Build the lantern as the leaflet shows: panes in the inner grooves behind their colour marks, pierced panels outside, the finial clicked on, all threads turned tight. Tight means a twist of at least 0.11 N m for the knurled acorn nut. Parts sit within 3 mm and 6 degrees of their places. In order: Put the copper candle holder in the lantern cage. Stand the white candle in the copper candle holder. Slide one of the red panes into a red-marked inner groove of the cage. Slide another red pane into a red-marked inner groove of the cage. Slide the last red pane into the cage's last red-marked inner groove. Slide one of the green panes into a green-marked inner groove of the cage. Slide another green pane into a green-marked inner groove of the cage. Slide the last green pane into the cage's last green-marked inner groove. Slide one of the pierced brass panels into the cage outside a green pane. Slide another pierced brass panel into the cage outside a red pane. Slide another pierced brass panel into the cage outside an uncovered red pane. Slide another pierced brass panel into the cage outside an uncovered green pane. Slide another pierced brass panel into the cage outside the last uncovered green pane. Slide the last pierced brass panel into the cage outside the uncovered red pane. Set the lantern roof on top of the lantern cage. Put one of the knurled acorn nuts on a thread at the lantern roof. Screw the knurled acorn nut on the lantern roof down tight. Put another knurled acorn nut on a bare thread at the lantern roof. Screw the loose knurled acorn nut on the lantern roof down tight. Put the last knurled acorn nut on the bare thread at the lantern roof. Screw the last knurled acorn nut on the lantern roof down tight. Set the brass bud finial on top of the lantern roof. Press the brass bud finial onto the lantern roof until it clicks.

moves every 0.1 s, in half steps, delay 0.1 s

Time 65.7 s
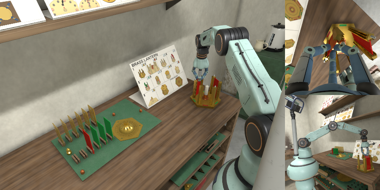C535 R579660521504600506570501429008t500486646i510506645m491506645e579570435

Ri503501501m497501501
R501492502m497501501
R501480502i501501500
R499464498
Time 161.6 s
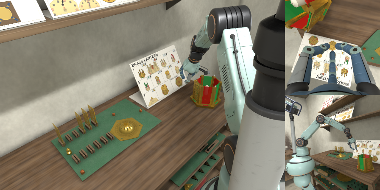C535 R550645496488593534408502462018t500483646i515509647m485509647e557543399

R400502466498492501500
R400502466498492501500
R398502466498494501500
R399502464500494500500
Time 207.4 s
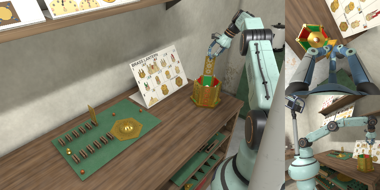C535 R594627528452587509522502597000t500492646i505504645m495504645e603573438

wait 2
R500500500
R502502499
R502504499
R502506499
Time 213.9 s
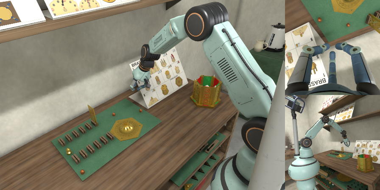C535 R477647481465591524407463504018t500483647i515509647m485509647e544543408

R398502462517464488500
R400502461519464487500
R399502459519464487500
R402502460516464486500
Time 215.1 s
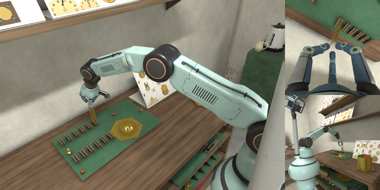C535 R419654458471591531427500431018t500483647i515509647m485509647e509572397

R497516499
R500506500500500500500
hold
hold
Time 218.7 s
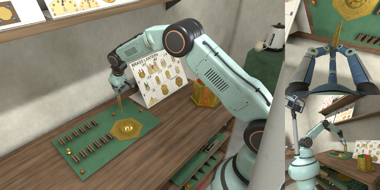C535 R458646475485594531407498463000t500492646i505504646m495504646e526553403

R598476540497528497500
R598478540496528495500
R598478540496528495500
R596476539498528496500
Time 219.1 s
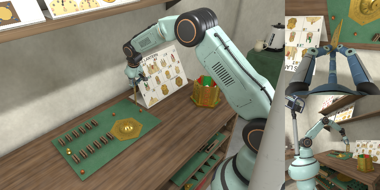C535 R480641484494595531401499484000t500492646i505504646m495504646e536546405

R598476538501530497500
R598476540501530497500
R598478540500528496500
R597478541500528496500
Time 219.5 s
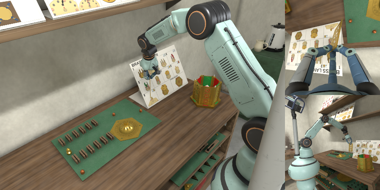C535 R505635494503595531400500508000t500492646i505504646m495504646e546541407

R597478541501530497500
R597476541503528497500
R598476540503528497500
R598476538505528496500
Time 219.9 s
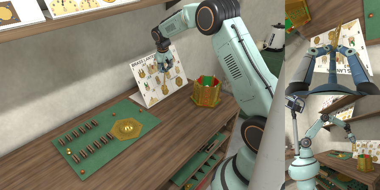C535 R524631502510595531404502527000t500492646i505504646m495504646e552539409

R597478541505528496500
R597478541505528496500
R597478541505528496500
R598478538507528497500
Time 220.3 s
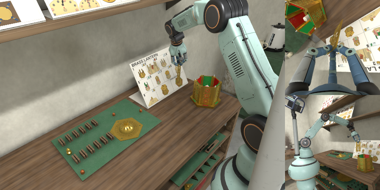C535 R546626510519593530412503547000t500492646i505504646m495504646e559539413

R598476540507528497500
R593478538507528497500
R586484536507524497500
R569500528507520497500
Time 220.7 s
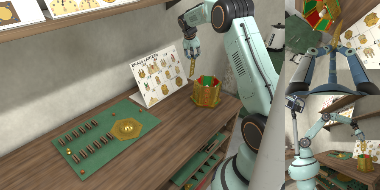C535 R567621519527591530424501565000t500492646i505504646m495504646e566541417

R550518519505514498500
R526526510
R511526504501502497500
R501518502
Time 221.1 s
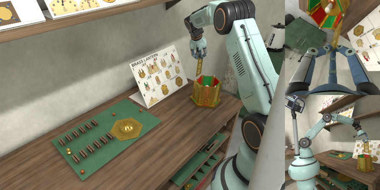C535 R577625523531590530429500571000t500492646i505504646m495504646e570544421

hold
hold
hold
R501502497
R501506497
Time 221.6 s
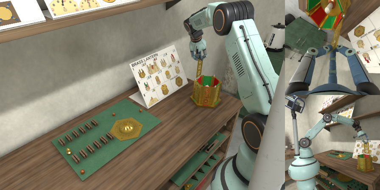C535 R577627523531590530429501571000t500492646i505504646m495504646e570545421

R500510500
R500512500
R500510500
R500508500
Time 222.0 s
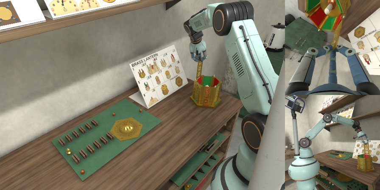C535 R577629523531590530430501571000t500492646i505504646m495504646e570545422

R500506500
R500504500
hold
hold
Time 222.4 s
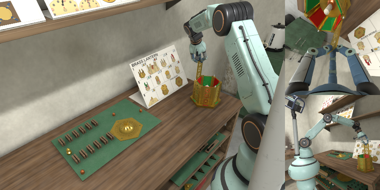C535 R577630523531590530430501571000t500492646i505504646m495504646e569545422

hold
R500510500
R500526500501502502500
R500544500
R500556500500500500500
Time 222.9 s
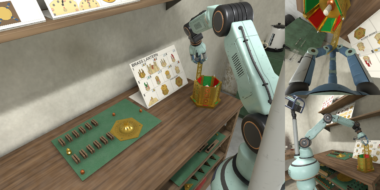C535 R577633523531590530430500571000t500492646i505504646m495504646e569546423

R498562501
R498562501
R500562500
R500560500500502500500
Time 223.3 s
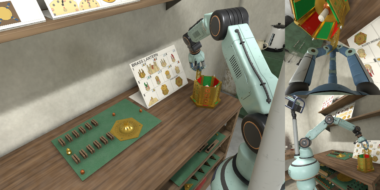C535 R577646523531590530430500571000t500492646i505504646m495504646e569551426

R500546500
R500532500
R499514498
hold
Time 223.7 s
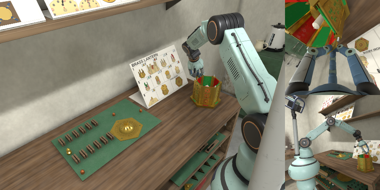C535 R577656523532590530431501572000t500492646i505504646m495504646e568556430

R500502500
hold
Rt500516491i482489486m519488486
Rt500506497i493496496m507496496
Rt500499500i501500500m499500500
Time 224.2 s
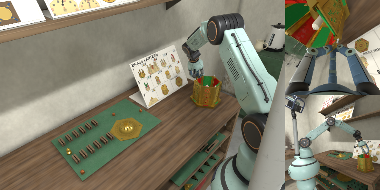C535 R577657523532590530431500572000t500492646i505504646m495505646e568556430

Rt500497500i502501500m497501500
Rt500495500i504502500m496502500
Rt500494500i505502500m495502500
Ri505502500m495502500
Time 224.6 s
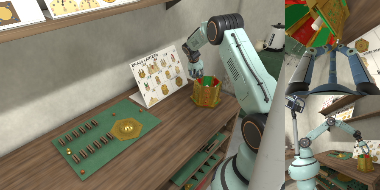C535 R577657523532590530431501572005t500488646i508506646m492506646e568556430

Rt500499500
Rm498500500
hold
R500498500i501500500
R500486500
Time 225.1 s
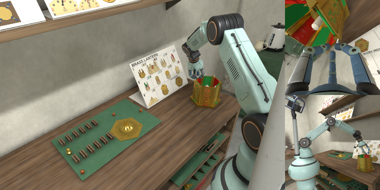C535 R577657523532590530431500572014t500485646i513508646m487508646e568556430

R500472500
R497458499
R493452494t500494500i506503500m494503500
R475466483499500503500t500488500i511506500m489506500
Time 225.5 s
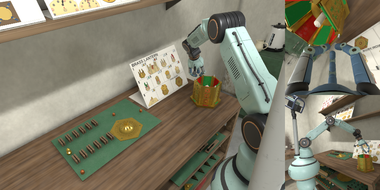C535 R576651523532590530431500572014t500485646i513508646m487508646e568553428

R453486468495500504500
R430504454493500505500
R415512446492500508500
R410516439492502508500
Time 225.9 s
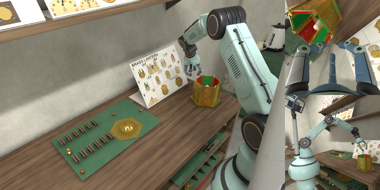C535 R567647516529592528431500572037t500473646i523513646m477513646e565549423

R410516439492502508500
R411516441492500508500
R410518439491500508500
R410518439491500508500
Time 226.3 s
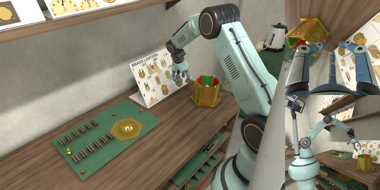C535 R547651503524594523431500572039t500473646i524514646m476514646e557546418

R411516441493500510500
R411516441493500510500
R412516440491502508500
R410518439491502508500
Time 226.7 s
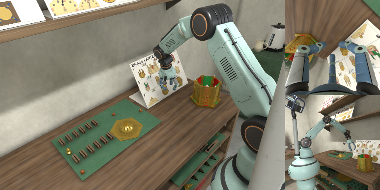C535 R527654490518597518431499573039t500473646i524514646m476514646e549545414

R411518441493500510500
R412516440493500510500
R411516441491500508500
R411516443491500508500
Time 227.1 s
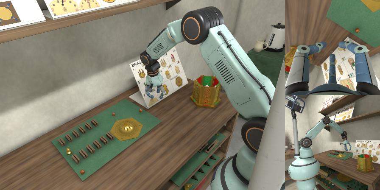C535 R504659474512599512432500573039t500473646i524514646m476514646e539547409

R411518443492500508500
R411516441493502510500
R411516441491502510500
R411518441491500508500
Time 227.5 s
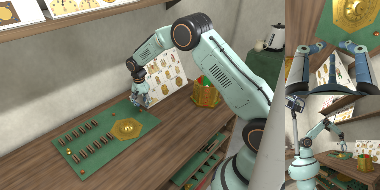C535 R487662463507600507432500574039t500473646i524514646m476514646e532550406

R414520444492500508500
R432530454494500507500
R451538467496500506500
R473538483
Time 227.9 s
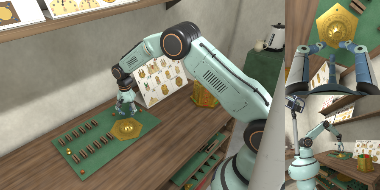C535 R467668449502600501432500574039t500473646i524514646m476514646e522558403

R490532493499500503500
R498518501
hold
hold
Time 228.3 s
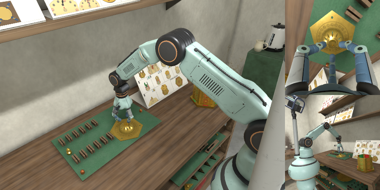C535 R465673448500600500433500574039t500473646i524514646m476514646e521560404

R502498499
hold
R500502500
R499508503
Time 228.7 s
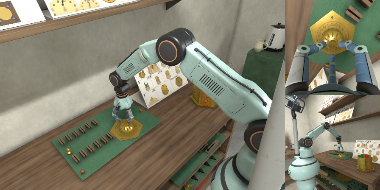C535 R465673448500600500433500574039t500473646i524514646m476514646e521560404

R499516503
R499524503
R501526502t500505500i496498500m504498500
R500524500
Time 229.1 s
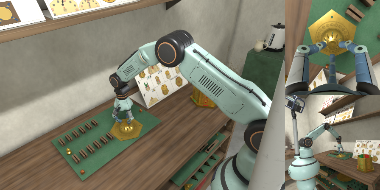C535 R465677448500600500433500574039t500473646i524514646m476514646e520562404

R500518500t500505500i496498500m504498500
R500512500t500505500i496497500m504498500
Rt500505500i496497500m504498500
Rt500505500i496497500m504498500
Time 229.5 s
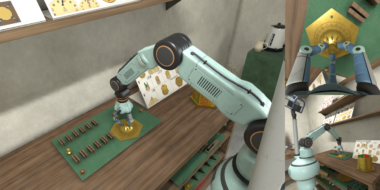C535 R465681448500600500433500574028t500479646i520512647m481511646e519565405

Rt500499500i496498500m504498500
Ri498499500m499500500
Rt500510496i489494495m511494495
Rt500520491i479488487m521488487
R500498500t500522489i476486483m525486484
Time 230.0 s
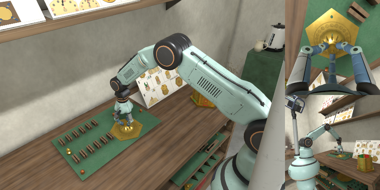C535 R465681448500600500433500574022t500481647i516509647m483510647e519565405

R500486500
R500472500i475486483m525485483
R500466500t500522487i473485481m528483480
R500468500
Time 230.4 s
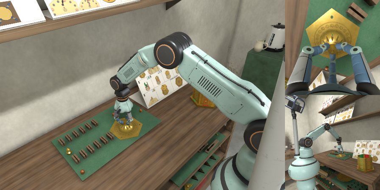C535 R465678448500600500433500574019t500483646i515509646m484510646e520563405

R500480500
Rt500522488
hold
hold
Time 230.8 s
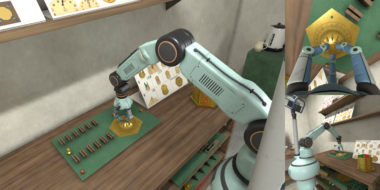C535 R465674448500600500433500574019t500483646i515509646m484510646e521561404

R511492504500498500500
R525486513500496500500
R547474523500494500500
R566466532500490500500
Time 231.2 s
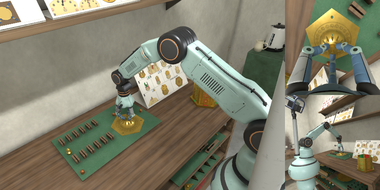C535 R469672450500600500431500572019t500483646i515509646m484510646e522559404

R579458542500486500500
R587456545500486500500
R592454545499486498500
R589454544501486497500
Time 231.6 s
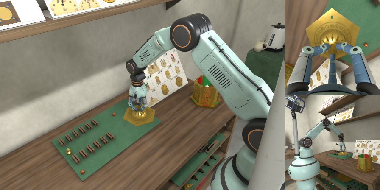C535 R486663460499600500424499565019t500483646i515509646m484510646e533550407

R589456544502486499500
R590456546500486500500
R593458547499486498500
R591462547501488497500
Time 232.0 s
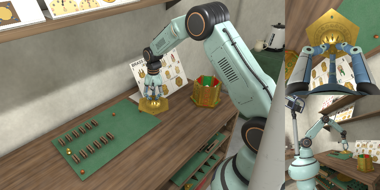C535 R506654470499600501418499557019t500483646i515509646m484510646e544542408

R593464547501486497500
R593468547499486498500
R593470547500486500500
R596474549502486499500
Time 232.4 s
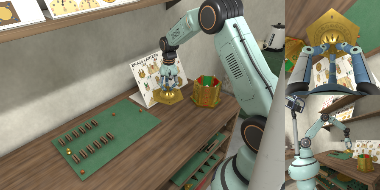C535 R527647480499600501412499548019t500483646i515509646m484510646e555539410

R596476549501486497500
R593478548501486497500
R595478548500486500500
R595480548500488500500
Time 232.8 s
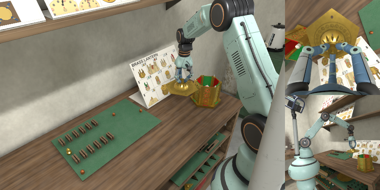C535 R548642491499600501407499537019t500483646i515509646m484510646e564539414

R587480545501488497500
R579482540501488497500
R556486528502492499500
R533492516502496499500
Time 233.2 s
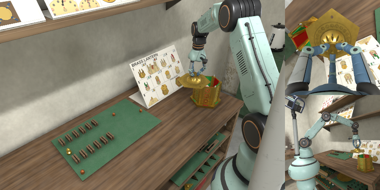C535 R566638500499600501404499529019t500483646i515509646m484510646e573541419

R515496509
hold
Ri473486481m528484480
hold
